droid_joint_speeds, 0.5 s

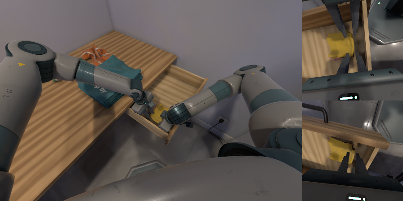R joints 63 44 -109 141 -152 84 -117, 400 -163 738, 34 8 -94, -64 75 -16, 25. L joints 89 4 -123 102 82 -42 -40, 469 -106 734, -6 -26 -96, -65 75 -16, 25. Torso joints 682. Base. Head -15 55. Camera 126 -20 1396, 55 -15 -82, -26 -97 0

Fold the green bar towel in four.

[0.02, 0.00, 0.01, 0.02, 0.02, 0.02, 0.00, 0.81, 0.01, 0.01, 0.01, 0.01, 0.01, -0.01, 0.00, 0.81, 0.093, 0.000, 0.000, 0.000, 0.00, 0.00]
